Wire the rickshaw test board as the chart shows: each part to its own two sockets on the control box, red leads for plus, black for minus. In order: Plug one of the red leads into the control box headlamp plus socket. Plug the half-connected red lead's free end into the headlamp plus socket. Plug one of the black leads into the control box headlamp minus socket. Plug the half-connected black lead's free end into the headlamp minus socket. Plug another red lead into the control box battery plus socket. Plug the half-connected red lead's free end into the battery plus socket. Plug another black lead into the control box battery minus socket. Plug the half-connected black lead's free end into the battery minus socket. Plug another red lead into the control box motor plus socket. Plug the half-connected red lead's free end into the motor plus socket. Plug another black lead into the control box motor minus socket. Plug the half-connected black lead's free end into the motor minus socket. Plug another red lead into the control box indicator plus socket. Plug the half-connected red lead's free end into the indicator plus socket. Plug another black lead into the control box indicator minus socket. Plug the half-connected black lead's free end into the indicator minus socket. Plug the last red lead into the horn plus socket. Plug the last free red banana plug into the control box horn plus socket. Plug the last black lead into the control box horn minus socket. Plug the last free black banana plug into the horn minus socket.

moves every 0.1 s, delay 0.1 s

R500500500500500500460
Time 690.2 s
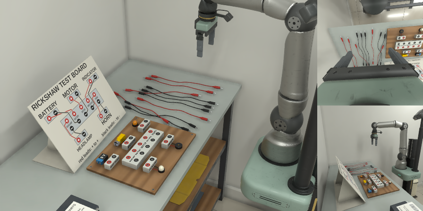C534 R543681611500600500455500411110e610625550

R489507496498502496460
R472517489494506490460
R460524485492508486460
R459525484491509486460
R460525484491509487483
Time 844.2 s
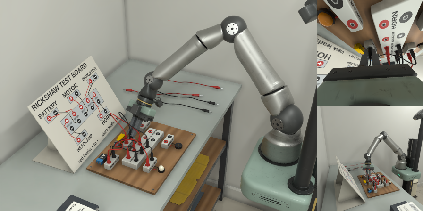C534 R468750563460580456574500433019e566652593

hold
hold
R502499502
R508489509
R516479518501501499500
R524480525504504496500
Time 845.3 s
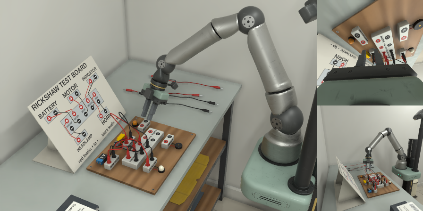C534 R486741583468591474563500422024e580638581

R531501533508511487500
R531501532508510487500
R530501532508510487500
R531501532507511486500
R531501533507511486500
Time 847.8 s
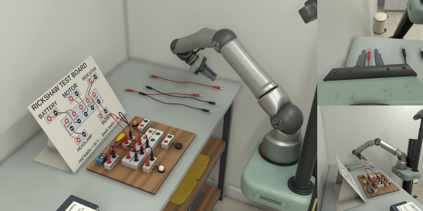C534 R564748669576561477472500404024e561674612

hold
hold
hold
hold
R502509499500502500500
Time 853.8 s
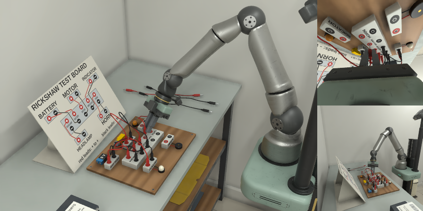C534 R483746564454581464562500421010e577639582

R500505500
R500504500
R500503500
hold
hold
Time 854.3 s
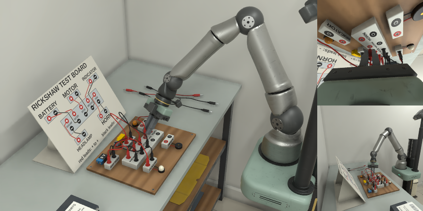C534 R483748564453581464562500421010e577640583

R500507500
R500511500
R500514500
R500514500
R500514500
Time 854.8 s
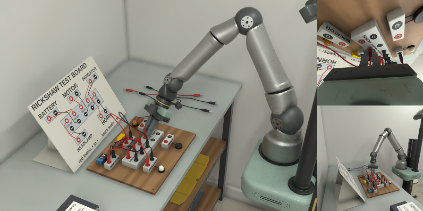C534 R483751564453580464562501421010e576641586

hold
hold
R500504500
R500499500
R500498500
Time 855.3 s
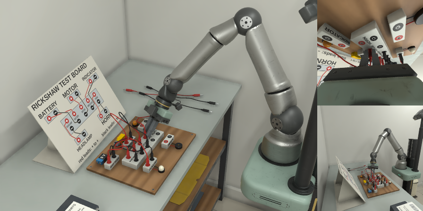C534 R483751564453581464562500421010e576641585

hold
hold
R500498500500500500514
hold
hold
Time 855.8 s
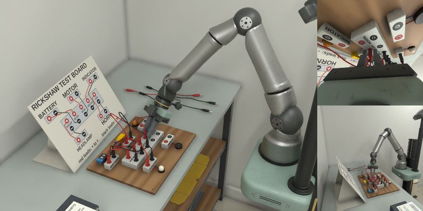C534 R483750564454581464562500421024e576641584

hold
R505494504
R513482511501500499500
R516478518503500496500
R514484521507499491500
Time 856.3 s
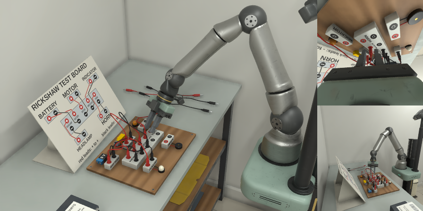C534 R487744568456583466561501421024e581636580

R510491523509498487500
R507496522510498486500
R505500521511499486500
R504501520512499486500
R503500520512499486500
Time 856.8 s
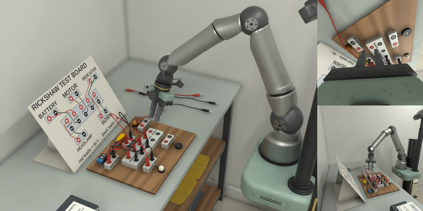C534 R491742579477595481564500423024e578635572

R503500521512499486500
R504501520512499486500
R504501520512499486500
R503501520512499486500
R503501520511499486500
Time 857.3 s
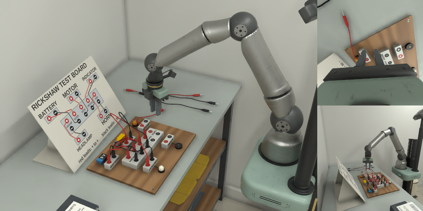C534 R493742592506600505565500424024e566640568

R503502520511498486500
R503503520512498487500
R503504519513499487500
R503504519512499487500
R503504520512499487500
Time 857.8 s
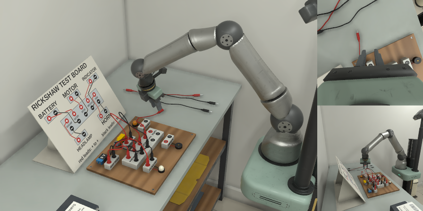C534 R495744602530591527567500426024e555647567

R503504520512499487500
R502504519512498486500
R503504519512498486500
R503505519513499487500
R503506519513499488500
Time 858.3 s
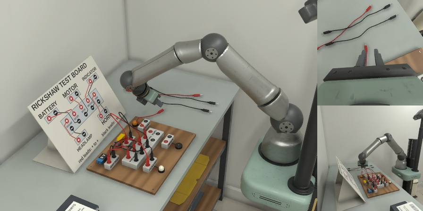C534 R496745612548575546569500428024e545656565

R502508516511499489500
R502512512508499492500
R501512507504499495500
hold
hold
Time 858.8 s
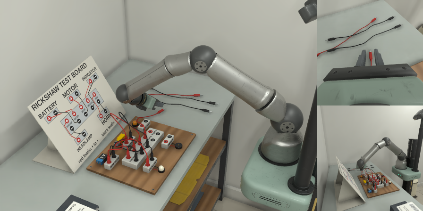C534 R497750619558559557570500429024e536667564

R500500500
hold
hold
hold
R502509502500499501500
R503518503499497501500
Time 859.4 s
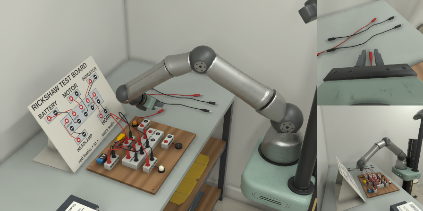C534 R497751619557559557570500429024e536667564

R503520504499497501500
R502517503499498501500
R501512502
R501508501
R500504500
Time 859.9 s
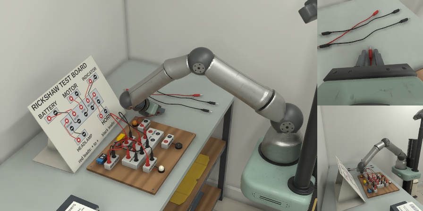C534 R498760621555561558573500431024e535669565

hold
R500500500
hold
R500500500500500500476
hold
hold
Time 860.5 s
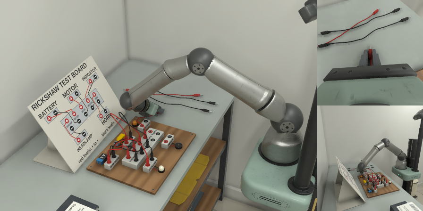C534 R498760621555561558573500431011e534670565

hold
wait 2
R499482496499500501500
R497464492497500503500
R495455487495500505500
R493454485494500505500
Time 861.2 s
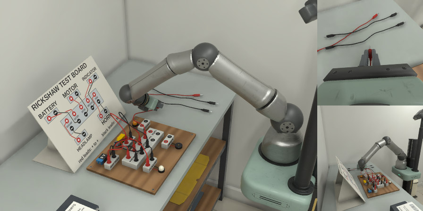C534 R497750618552564556573500431010e538664564

R492452482494500505500
R491452480494500506500
R490453479493500506500
R489455476493500507500
R487461470492500508500
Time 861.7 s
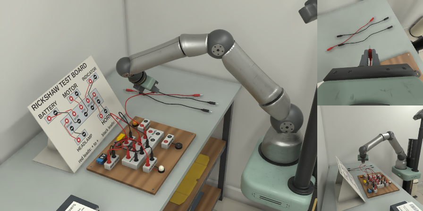C534 R492722606543577546573500432010e551649561

R484469462491500508500
R481477458490500509500
R479482455490500510500
R479484454489500510500
R480487455489499510500
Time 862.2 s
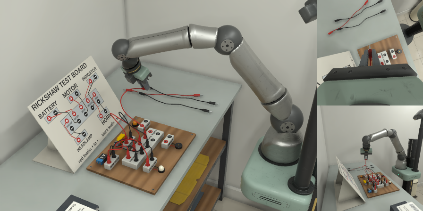C534 R481708582528591530573500432010e555645556

R484492464488500511500
R487498474487500512500
R494509492486500513500
R500518506486500513500
R504521514486500513500
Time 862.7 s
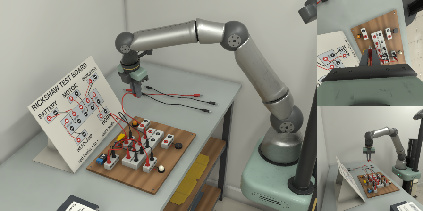C534 R476710572506600507574500432010e562640559

R504523517486500513500
R505524517486499513500
R505524517486499513500
R504524516487500513500
R504526515487500513500
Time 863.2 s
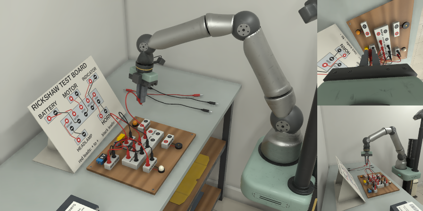C534 R479723581482596481574500433010e572637569

R502530510486500512500
R501533507486500512500
R500532503488500511500
R500528500491500509500
R499522498494499506500
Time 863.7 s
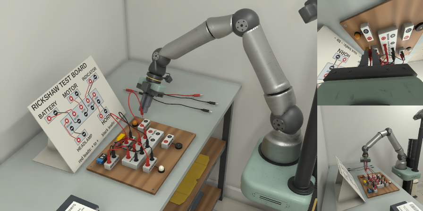C534 R479740584463584460574500433010e573642584

R498516498496499503500
R499509499
hold
hold
hold
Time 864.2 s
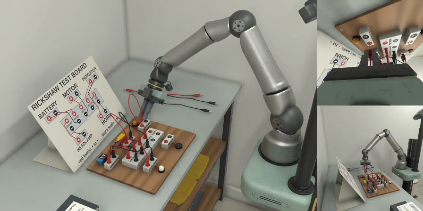C534 R479745584461581456575500433010e572644588

hold
R500503500500500501500
R500507500499500501500
R500507500
R500506500
R500505500
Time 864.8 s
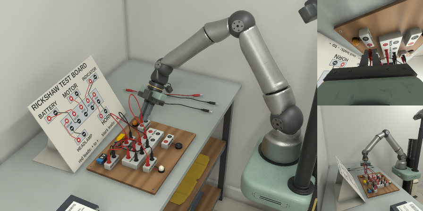C534 R479747584461580456575500433010e571646590

R500505500
hold
R501501500500500500500
hold
hold
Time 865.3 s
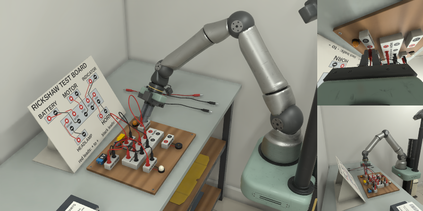C534 R479748584460580456574500433010e571646590

R500506500
R500510500
R500512500
R500513500
R500511500
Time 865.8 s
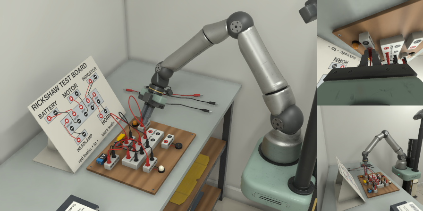C534 R479751584460580455575500433011e570648592

hold
hold
R500504499
R500499499
R500498499
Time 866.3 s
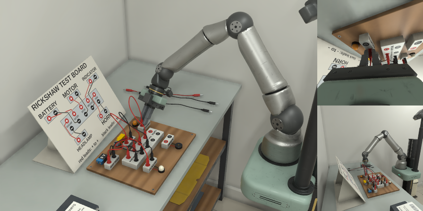C534 R479751584460580455574500433010e571648592

hold
hold
R500498500499500500514
hold
hold
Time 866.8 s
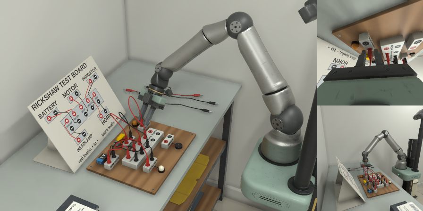C534 R479750584460580455574500433024e570647591

hold
R502498502
R509487509501501500500
R518478517502502499500
R524480520505506495500
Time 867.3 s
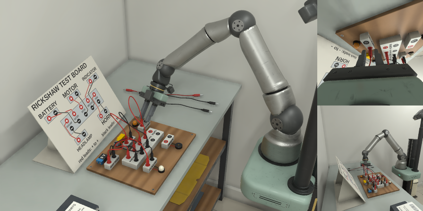C534 R481747586460581457574500432024e573646591

R526488520508510491500
R525494516509511490500
R524499516509511489500
R523500515509511488500
R523500514508512488500
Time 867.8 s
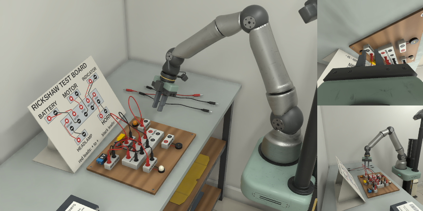C534 R496742597470593479558500419024e580636577

R523500514508512488500
R524501515507512487500
R524501514506511487500
R523500514506511487500
R522500514506512486500
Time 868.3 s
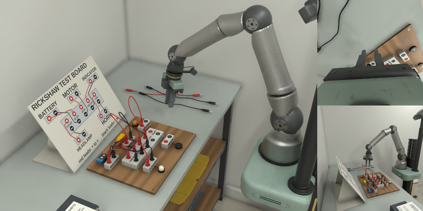C534 R509742605490599496538500408024e580634570

R522500514505512486500
R523501514504512486500
R523500514503512486500
R522501514503511485500
R522503514502511485500
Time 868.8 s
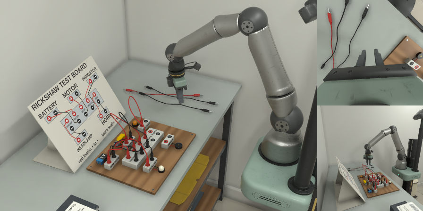C534 R522742613517599503516500401024e575635570

R522503514501512486500
R522503514501512486500
R522503514501511485500
R522503514500511485500
R522503515499512486500
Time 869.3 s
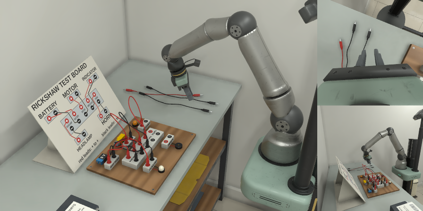C534 R532744620541591499497500400024e569640573

R522503514498512486500
R521504514497512486500
R521504514497512486500
R522503514496511486500e484521517
R522503515496511486500
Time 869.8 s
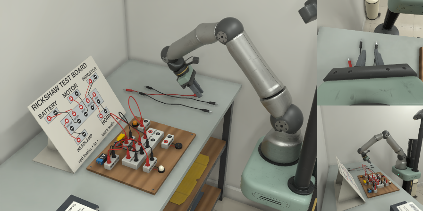C534 R546745629563575481472500404024e559651584

R521504515495512487500
R520506514495511488500
R515510511496508490500
R509513506497505493500
R505508503
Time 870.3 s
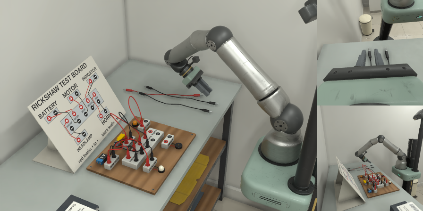C534 R554749635572560465456500410024e554662593

R502503501
hold
hold
hold
R503509498500496500500
R506518497500492500500
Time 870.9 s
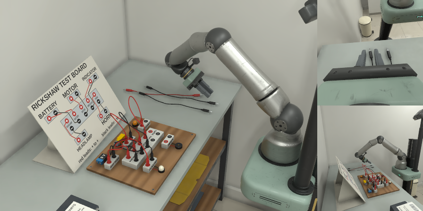C534 R555751636572559464456500410024e553664595

R507519497500492500500
R505516497500493500500
R503513498
R501509499500498500500
R501505500
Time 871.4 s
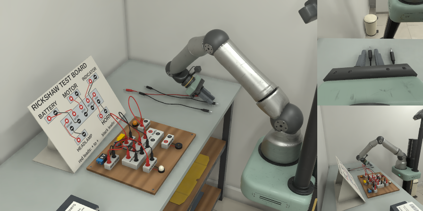C534 R558759634576559473466500406024e551665594

hold
hold
hold
R500500500500500500476
hold
hold
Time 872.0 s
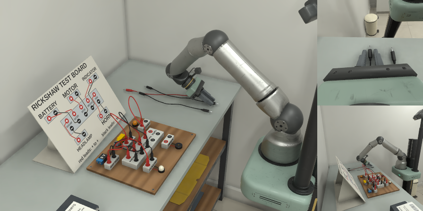C534 R558761634576559473467500406011e551666594

hold
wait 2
R500483493502498506500
R500467484504495512500
R501467472505493515500
R500476465504493515500
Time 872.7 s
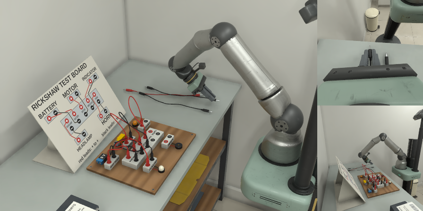C534 R558750628568571481473500404010e560650584

R501480461504493516500
R501482460504492516500
R501483460503492516500
R500484461502492516500
R494486465501492516500
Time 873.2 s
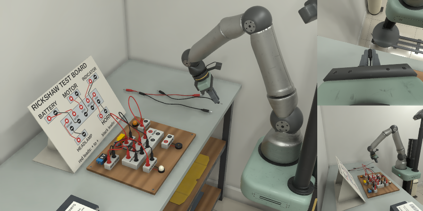C534 R559741606545589495488501401010e585630563

R486489469501492516500
R475492476500491515500
R466495481500490515500
R461499485499489515500
R461499486499489515500
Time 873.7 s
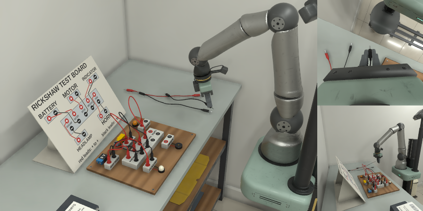C534 R547737594521598501504500400010e597626555

R460499487498489515500
R459500487498489515500
R459500487497490515500
R460500487496490515500
R460500488496489515500
